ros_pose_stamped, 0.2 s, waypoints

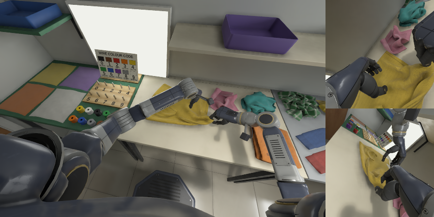R 475 -200 827, 13 23 -97, 48 84 26, 0, tips 16 40 122, 17 56 123, 7 45 63, -10 43 56, -22 42 51. L 561 -81 853, 1 0 -100, -91 42 -1, 46, tips 15 -17 124, 21 -77 125, 4 -77 125, -12 -78 121, -28 -80 110. Base. Head 11 55. Camera 104 13 1411, 56 11 -82, 20 -98 0
right_pose: {position: {x: 0.4749, y: -0.2002, z: 0.8271}, orientation: {x: 0.256, y: 0.958, z: 0.128, w: 0.032}}
right_gripper: {position: 0.0000}
right_thumb: {thumb_x: 0.0165, thumb_y: 0.0404, thumb_z: 0.1220}
right_index: {index_x: 0.0166, index_y: 0.0561, index_z: 0.1234}
right_middle: {middle_x: 0.0069, middle_y: 0.0446, middle_z: 0.0630}
right_ring: {ring_x: -0.0102, ring_y: 0.0432, ring_z: 0.0561}
right_little: {little_x: -0.0220, little_y: 0.0418, little_z: 0.0511}
left_pose: {position: {x: 0.5610, y: -0.0810, z: 0.8530}, orientation: {x: -0.537, y: 0.843, z: -0.002, w: 0.002}}
left_gripper: {position: 0.0456}
left_thumb: {thumb_x: 0.0152, thumb_y: -0.0166, thumb_z: 0.1242}
left_index: {index_x: 0.0209, index_y: -0.0770, index_z: 0.1252}
left_middle: {middle_x: 0.0040, middle_y: -0.0774, middle_z: 0.1254}
left_ring: {ring_x: -0.0124, ring_y: -0.0779, ring_z: 0.1214}
left_little: {little_x: -0.0276, little_y: -0.0797, little_z: 0.1097}
base: {forward: 0.0000, left: 0.0000, turn_left: 0.000}
head: {pan: 0.197, tilt: 0.958}

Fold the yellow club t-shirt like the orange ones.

right_pose: {position: {x: 0.4701, y: -0.2010, z: 0.8277}, orientation: {x: 0.200, y: 0.965, z: 0.168, w: 0.034}}
right_thumb: {thumb_x: 0.0161, thumb_y: 0.0460, thumb_z: 0.1199}
right_index: {index_x: 0.0167, index_y: 0.0504, index_z: 0.1213}
right_middle: {middle_x: 0.0069, middle_y: 0.0446, middle_z: 0.0629}
right_ring: {ring_x: -0.0105, ring_y: 0.0430, ring_z: 0.0559}
right_little: {little_x: -0.0214, little_y: 0.0411, little_z: 0.0516}
left_pose: {position: {x: 0.5478, y: -0.0827, z: 0.8562}, orientation: {x: -0.556, y: 0.831, z: -0.001, w: 0.002}}
left_gripper: {position: 0.0458}
left_thumb: {thumb_x: 0.0155, thumb_y: -0.0169, thumb_z: 0.1242}
left_index: {index_x: 0.0209, index_y: -0.0772, index_z: 0.1252}
left_middle: {middle_x: 0.0040, middle_y: -0.0766, middle_z: 0.1254}
left_ring: {ring_x: -0.0124, ring_y: -0.0781, ring_z: 0.1214}
left_little: {little_x: -0.0275, little_y: -0.0799, little_z: 0.1097}
base: {forward: 0.0000, left: 0.0001, turn_left: 0.000}
